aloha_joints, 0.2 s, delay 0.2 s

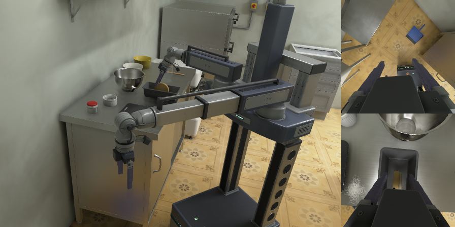R joints 74 6 2 11 -72 -30, 226 -623 1001, 26 -25 -93, -71 -71 0, 62. L joints 0 155 187 0 -90 0, 792 170 985, 0 0 -100, 0 -100 0, 80. Torso joints 734. Camera 1117 948 1702, -48 -75 -46, -86 51 8
[0.000, 0.155, 0.187, -0.001, -1.571, 0.000, 1.00, 1.286, 0.006, 0.002, 0.185, -1.249, -0.529, 0.78, 0.734]

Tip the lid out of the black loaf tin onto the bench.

[0.000, 0.155, 0.187, -0.001, -1.571, 0.000, 1.00, 1.285, 0.006, 0.003, 0.105, -1.386, -0.509, 0.56, 0.734]
